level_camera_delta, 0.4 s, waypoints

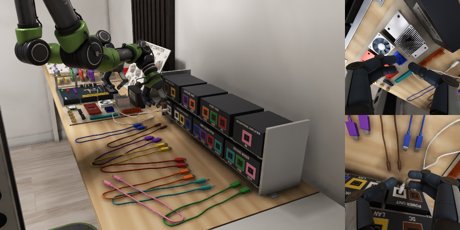R -74 439 1241, 4 100 4, -73 0 68, 21, tips 0 -20 129, 12 19 131, -12 19 131. L -276 423 1456, -2 100 -5, 90 0 -43, 21, tips 0 20 130, 12 -18 131, -12 -18 131. Base. Camera 1305, 0 36 93, 100 0 0

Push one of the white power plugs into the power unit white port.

R501501499501500500501t500500500i500500500m500500500 L501500499500500500501t500500500i500500500m500500500 B499552500
